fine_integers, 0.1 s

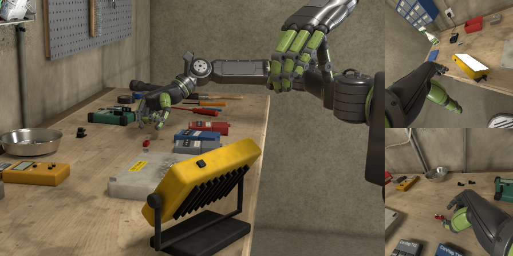R 318 -656 45, 52 50 -69, 69 -72 1, 16, tips 15 25 124, 15 69 125, 6 44 74, -10 40 66, -21 39 59. L 424 -33 264, 0 0 -100, -100 0 0, 96, tips 15 12 123, 21 -106 124, 4 -106 125, -13 -107 122, -28 -104 102. Camera 1053 546 397, -57 -78 -25, -81 58 2
31808,-65573,4534,-24588,-9971,-10490,1637,1524,2508,12397,1505,6918,12536,613,4371,7428,-966,3992,6613,-2085,3883,5948,42435,-3347,26402,-22223,22199,20,9600,1506,1197,12309,2109,-10566,12423,399,-10620,12530,-1253,-10688,12155,-2814,-10438,10222

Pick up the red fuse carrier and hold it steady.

31905,-65156,4213,-24597,-9970,-10488,1620,1538,2493,12400,1488,6874,12486,604,4369,7490,-971,3997,6679,-2147,3882,5890,42421,-3349,26407,-22231,22201,6,9600,1506,1197,12309,2109,-10566,12423,399,-10620,12530,-1253,-10688,12155,-2814,-10438,10221
